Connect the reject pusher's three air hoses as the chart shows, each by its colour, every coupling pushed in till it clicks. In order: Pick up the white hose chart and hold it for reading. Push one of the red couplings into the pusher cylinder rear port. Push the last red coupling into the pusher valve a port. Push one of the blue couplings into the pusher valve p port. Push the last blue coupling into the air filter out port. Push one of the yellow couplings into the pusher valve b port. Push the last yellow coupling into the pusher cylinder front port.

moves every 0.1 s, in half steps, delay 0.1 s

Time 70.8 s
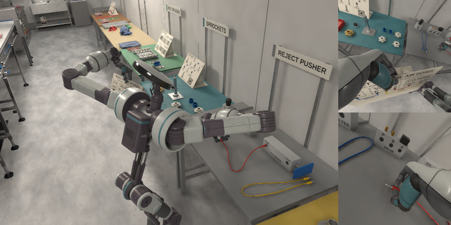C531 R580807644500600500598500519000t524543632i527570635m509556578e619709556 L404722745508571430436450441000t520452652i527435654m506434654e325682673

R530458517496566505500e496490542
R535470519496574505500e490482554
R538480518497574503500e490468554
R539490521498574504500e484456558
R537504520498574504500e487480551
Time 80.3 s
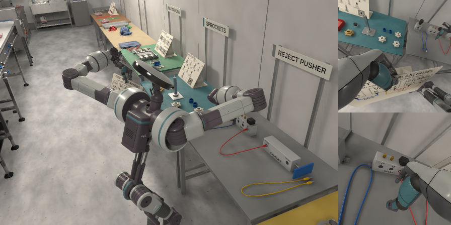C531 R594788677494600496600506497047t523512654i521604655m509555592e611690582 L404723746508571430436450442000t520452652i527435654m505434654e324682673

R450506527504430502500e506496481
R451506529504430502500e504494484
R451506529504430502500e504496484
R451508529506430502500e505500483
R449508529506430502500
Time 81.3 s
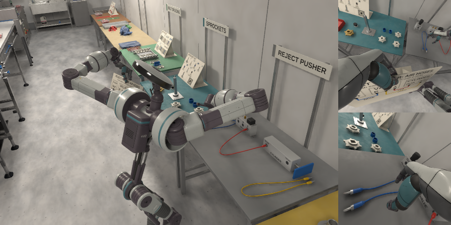C531 R570791691501600495541504591047t521512654i521604655m509555592e612689578 L404723745508571430436450441000t520452652i527435654m505434654e325682673

R439510533505430504500e484478534
R436514534505432504500e479478545
R441514532505442504500e474476552
R450522527503454503500
R466522519501468503500
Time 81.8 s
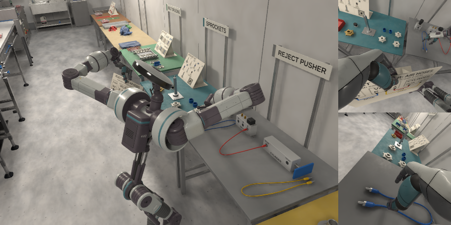C531 R554794699501600499482501598047t521512654i521604655m509555592e608684588 L404723745508571430436450441000t520452652i527435654m505434654e325682673

R480522511501480503500
R493512506
hold
hold
hold
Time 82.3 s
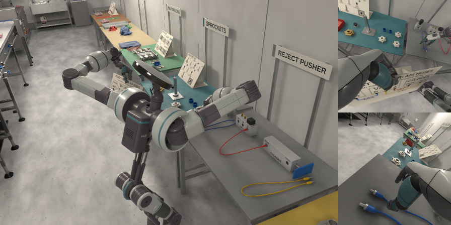C531 R548798702500600500463500593047t521512654i521604655m509555592e605684594 L404723746508571430436450441000t520452652i527435654m505434654e325682673

hold
R488504497
R476506495
R467510491e495506513
R467512491e498512510
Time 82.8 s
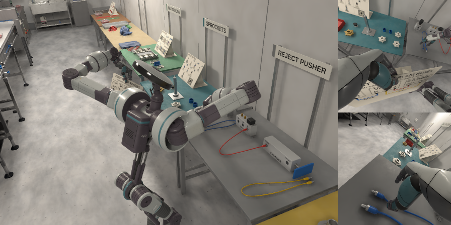C531 R545799702500600500463500593047t521512654i521604655m509555592e605685594 L404723746508571430436450441000t520452652i527435654m505434654e324682673

R473524493
R483538495
R492536499
R498530499
R500520500
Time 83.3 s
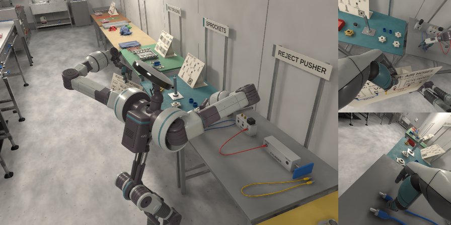C531 R540805700500600500463500593047t521512654i521604655m509555592e605691597 L404723746508571430436450441000t520452652i527435654m505434654e325682673

R501514498
hold
R501504498 Lt506468485i501522489
hold
Ri501501500
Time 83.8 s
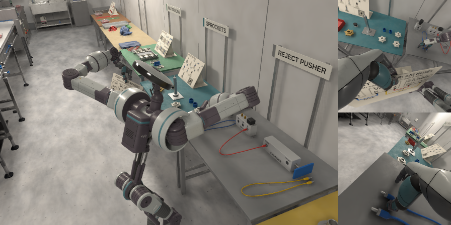C531 R540808700500600500463500593047t521512654i521604655m509555592e606694597 L404723745508571430436450441000t521452652i528436654m505434654e325682673

Li499518491
R500506500500502500500t501502497i501497495 Li498517492
R499508502500506500500t501505491i500496492 Li496514494
R500510504500510500500i500495492 Li494510496
R500510504500512500500i501496492 Li497516493
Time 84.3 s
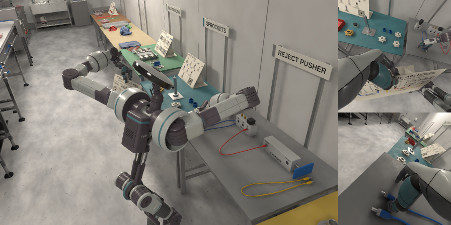C531 R540809700500600500464500593043t521514651i522600650m509555592e606695597 L404723745508571430436450441000t520452652i532436654m505433655e325682673

R500508504500512500500t501502494i502496492 Lt507469486i498519491
R498510504500510500500t502505490i502496492
R498510504500508500500t502505490i502496492 Li499521490
R501510503500506500500t501505493i501496496
R500512500500504500500t500504497i500496498
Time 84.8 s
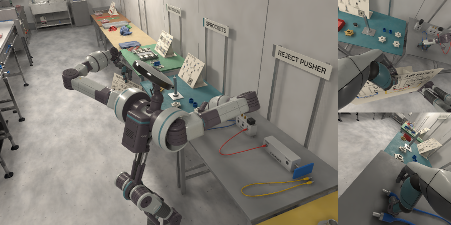C531 R540811702500600500473500596032t524522636i524593637m509555592e607702596 L404723745508571430436450441000t520452652i530436654m505433655e325682673

R500510500t500504499i500496500 Li496515493m502512494
R500506500i501495500
R500504500t500502500i501495500
Rt500502500i501495500 Lt507469486i498518492m501514493
Rt500505500i500495500 Lt508469486i499519491
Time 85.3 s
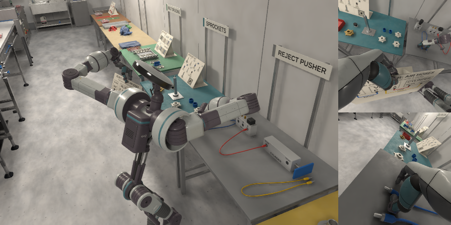C531 R540813702500600500475500597023t524527634i525586635m509555592e607704596 L404723746508571430436450441000t520452652i530435654m506433655e325682673

Ri500495500
Rt500504499i500495500 Li495515493
R500502500t500503499i500495500 Lt508467485i491508496
Rt500503500i500496501 Li493511495
R500504500t500503500i500496500 Li498518492
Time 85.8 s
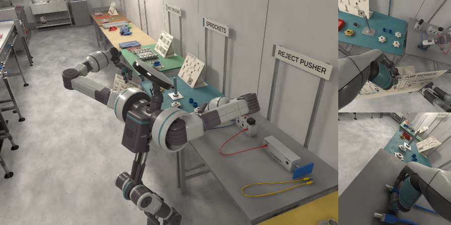C531 R540813702500600500475500597014t524532633i526579635m509555592e607704596 L404723745508571430436450442000t520452652i531436654m505432655e325682673

Rt500504500i500496500 Lt509469486i498521491
Rt500504500i501495500 Li496520492m501512494
Rt500504500 Li494516493m501513493
R501504498t500504500i500496501 Li496517492
Rt500504500i500496501
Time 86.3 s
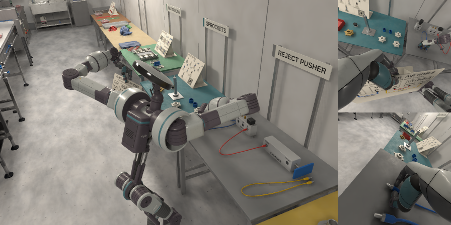C531 R539813702499600500475500597005t524538633i527572634m509555592e607705596 L404723745508571430436450441000t521452652i533436655m505433655e325682673

Rt500502499i500498500
Rt501510495i501492495m500500497 Li497519491m502512494
Rt502517491i503486491m500499496
Rt502518491i503484491 Li500521491
Rt503519492i503483491m500500496 Li504523489
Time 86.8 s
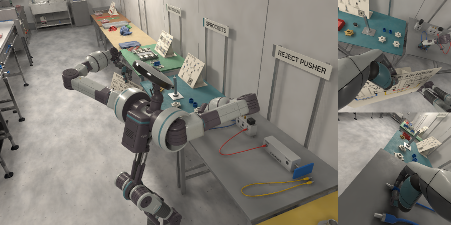C531 R539814702499600500475500597001t524541632i527570634m509555590e607705596 L404723746508571430436450441000t521452652i525435654m505434654e325682673

Rm500500496
Rm500500496
R500502500m500500496 Li501521490
R500498500
R500492500m500500496
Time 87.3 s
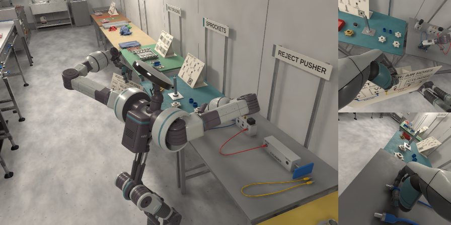C531 R540814702500600500475500597000t523542632i529569634m509554585e607705596 L404723745508571430436450441000t522452653i528436654m505434654e325682673

R502482501500504500500 Lt505468485i499519491
R506472500500508500500
R512462498501520498500t505517492m500501498
R516456498501536498500 Li499521491
R526454495498552499500e507502483
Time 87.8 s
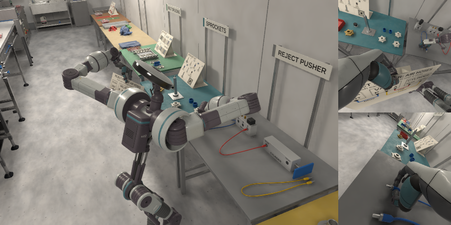C531 R540810702500600500479500598000t522542632i529569635m509554580e608703594 L404723746508571430436450441000t523452653i529435655m505434654e325682673

R533454494498560499500e505496489
R536458491499566497500e502496496 Li494516492
R535468489497568497500e498500506 Lt504467485i493514493m501513493
R537470485497568497500e495496511
R538474481497568497500e491494518 Li499520491m502512494
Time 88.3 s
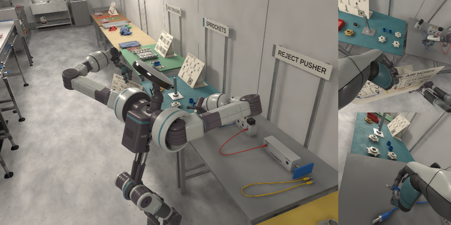C531 R548798700499600498532502595000t523542632i529569635m509555579e609704591 L404723745508571430436450442000t522452653i529435655m505434654e325682673

R536482476496568498500e492498518 Li500522490m502510495
R533484473496568498500e489496521
R529492467496568498500 Li494517492m501511494
R527490466497568497500
R525498465496568498500t506517492i502483489m500501500 Li497518491m502513493
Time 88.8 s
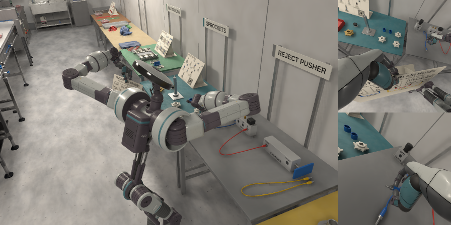C531 R557793694498600497579503561000t523542632i529569635m509555579e608703594 L404722745508571430436450441000t523452653i532436655m505433655e324681673

R527500466496568498500 Li501521490
R529504467497568501500 Li502523490
R531506467497568501500e493504517
R534510471497568501500e488482523
R536510476497568501500e485460526 Li498519491
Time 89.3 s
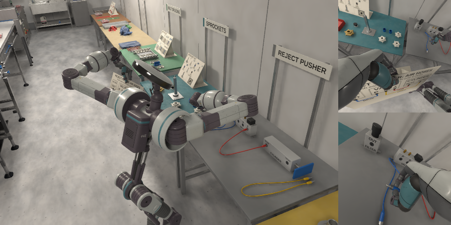C531 R564793685495600499600505507000t524542632i527569634m509556579e607707597 L404723746508571430436450441000t522452653i530436655m506434654e324681673

R539514484497570503500e482458527
R543516490497570503500e483468525 Lt504467485i496517492
R545518495497568503500e487492521 Li491512494m501513493
R548518498497566503500e488490519
R551520502498566504500e490500518 Lt506467485i494515493m501515492
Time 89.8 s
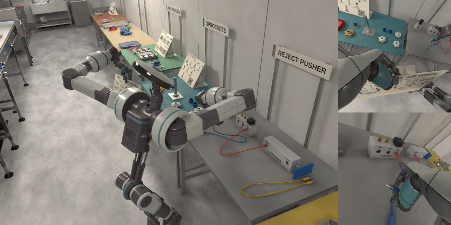C531 R574796682493600502586507450001t524542632i527569634m509556579e604700602 L404723746508571430436450441000t522453653i535437654m506433655e324681673

R553516509499566502500e495514513 Li497519491
R550518510499562502500e500532506
R547514511500552500500e498528506
R541508511500538500500
R531506509500524500500
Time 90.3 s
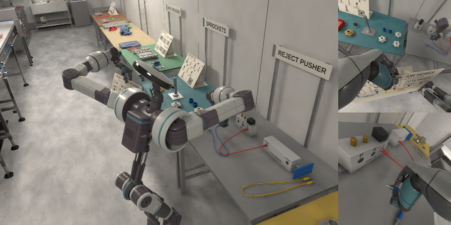C531 R587801684492600505547508412001t524542632i527569634m509556579e602704605 L404723746508571430436450441000t521452652i532436654m507433654e325682673

R516504504500512500500
R506500502 Lt508468485
hold
hold
hold
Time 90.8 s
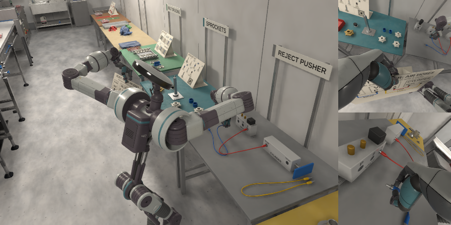C531 R591802685493600506537508407001t524542632i527569634m509556579e602706605 L404723746508571430436450441000t521452652i532436654m507433654e324681673

hold
hold
R520502508502504501500
R543504516502508501500 Lt509468485
R563506522500510500500
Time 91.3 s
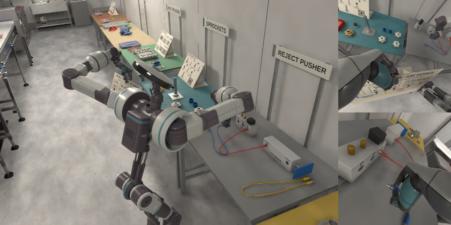C531 R592802685493600506537509407001t524542632i527569634m509556579e602706605 L404723746508571430436450441000t521452652i532436654m507433654e324681673

R568508524501510498500
R564506524501510498500
R554504520501508498500
R541502515
R532502511501502498500
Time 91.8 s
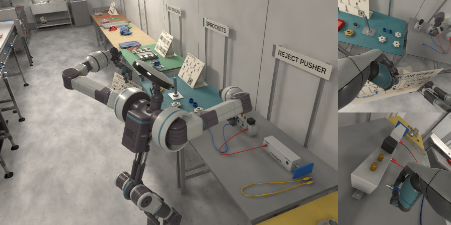C531 R607803691493600507529509405001t524542632i527569634m509556579e600710609 L404723746508571430436450441000t521452652i532436654m507433654e324681673

R522500509 Lt510467485
R517500507
R511500505501500498500
R509500504
hold
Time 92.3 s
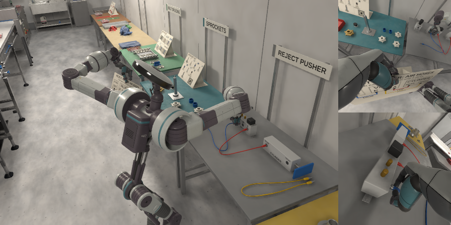C531 R613804694494600507528509404001t524542632i527569634m509556579e598711611 L404723746508571430436450441000t522452653i532436654m507433654e324681673

R504500500
hold
hold
hold
R506500502500502500500t503518491i504483490
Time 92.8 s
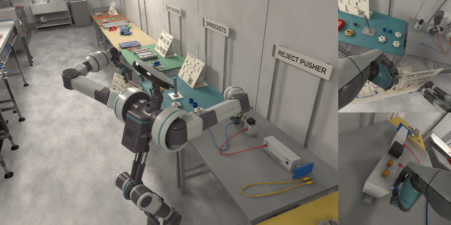C531 R614803694495600507528509404001t524542632i527569634m509556579e598711611 L404723746508571430436450441000t522452653i532436654m507433654e324681673

R513500505 Lt511467485i496520491
R518500508500504500500
R520500508499504502500
R520502508500504500500
R521502507500502500500
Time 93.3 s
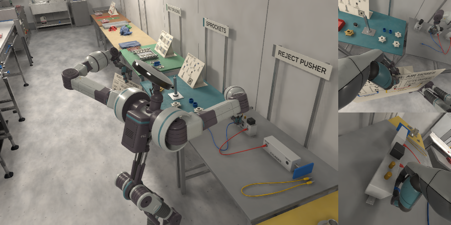C531 R616803695495600507526509404000t522542632i527569635m509556579e597712612 L404723745508571430436450441000t524453653i537437654m507433654e324681673

R519502506
Lt509466484i492519490
hold
hold
R509502504t503509496i502491495 Li500520491
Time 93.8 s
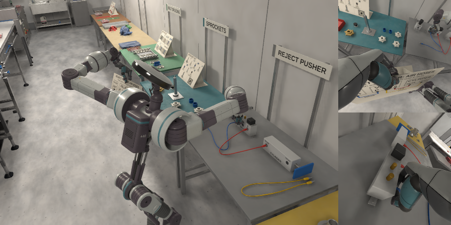C531 R617803695495600507525508404000t521542632i527570635m509556579e597712613 L404723745508571430436450441000t524453653i531436654m507433654e324681673

R507502503t501500500i500499500 Lm500511494
Rt500499500i500501500
R506504500 Lt504466484i495522490m499508496
Rt501500500
R498500499t501499500i500501500
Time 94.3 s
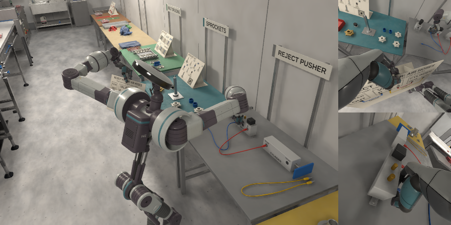C531 R618803696495600508525509404003t521540632i527571635m509556579e597712613 L404723746508571430436450441000t529453653i534436655m507436653e325681673

R496490498t501496500i499505499m500500501
R494478498500498500500t502491502i498512499m500499506 Lt503466484m501506497
R484458496500488500500t502489502i498513500m500500507
R469448491498474499500t502494501i499508501m500500507
R447454487498456499500t501499500m500500507
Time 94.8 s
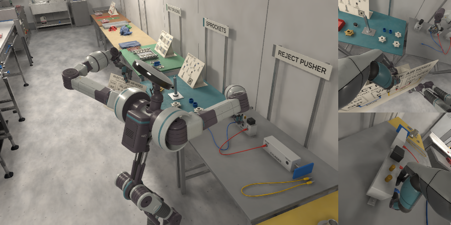C531 R616799695495600507528508404016t523532634i526582634m509555584e598709612 L404723746508571430436450441000t527453653i531436655m505437653e324681673

R431468482499444497500t501502499m500499506 Lt502466484m502508496
R422484485499438497500m500499505
R425492488497436497500
R429500494497436497500
R431502500497434497500
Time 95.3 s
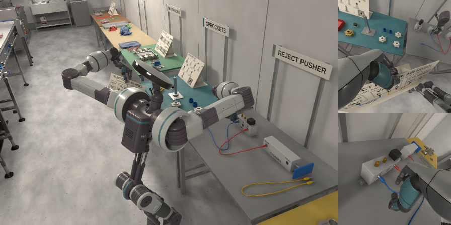C531 R600792691495600504569506428018t524531633i525585635m509554592e601698605 L404723745508571430436450441000t527453653i531436655m507437653e324681673

R430500506499434497500 Lt501466484
R431500510499434497500e496470500
R430502512501436498500e496474500
R429502514501436498500e496476500
R427502513501436498500e496480500
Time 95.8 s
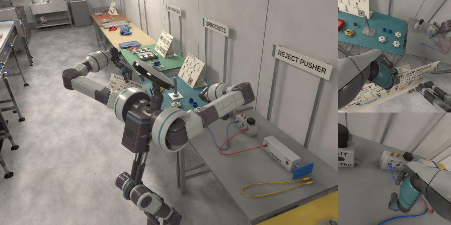C531 R583793693498600499597502477018t524531633i525585635m509554592e601691605 L404723745508571430436450441000t527453653i531436655m507437653e325682673

R426506512501438498500e495482502 Lt500466484i497521490m500507497
R428514511502444501500
R437518511502452501500
R456524506502468501500
R475526503502480501500
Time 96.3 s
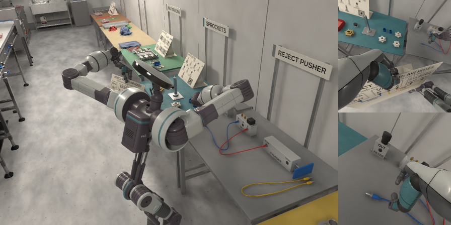C531 R565795696500600499596500528018t524531633i525585635m509554592e599688607 L404723746508571430436450441000t526453653i533436655m507436654e324681673

R491518501
R496508500 Lt499466484m500509496
R500500500502500501500
hold
hold
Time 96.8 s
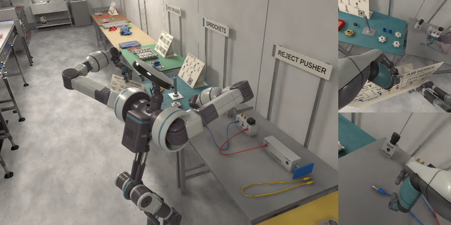C531 R561798696500600500593500536018t524531633i525585635m509554592e599690607 L404723746508571430436450441000t526453653i533437655m506435654e324681673

R494504510e500514506
R488512519e496532516 Lt498466484
R485526526e497552518
R487534527500502500500e493552521
R487550521
